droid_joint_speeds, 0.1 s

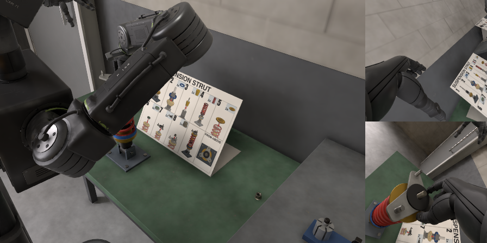R joints 127 12 -111 110 117 -32 1, 379 125 349, 7 -1 -100, 7 100 0, 21, tips 12 24 105, 19 82 106, 4 34 54, -9 33 91, -17 31 46. L joints 127 107 -96 101 133 -65 -34, 401 451 461, 41 -43 -81, -71 41 -57, 81, tips 13 10 103, 18 -89 104, 3 -90 105, -11 -90 102, -24 -88 86. Torso joints 680. Base. Camera -37 -694 835, 51 63 -59, 78 -63 0

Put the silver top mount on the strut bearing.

[0.00, 0.00, 0.00, 0.00, 0.00, 0.00, 0.00, 0.53, -0.008, -0.063, -0.018, 0.014, -0.002, -0.002, 0.000, 0.000, 0.000, 0.000, 0.000, 0.000, 0.000, 0.000, 0.000, 0.00, 0.00, 0.00, 0.00, 0.00, 0.00, 0.00, 0.00, 0.000, 0.000, 0.000, 0.000, 0.000, 0.000, 0.000, 0.000, 0.000, 0.000, 0.000, 0.000, 0.000, 0.000, 0.000, 0.000, 0.000, 0.000, 0.00]
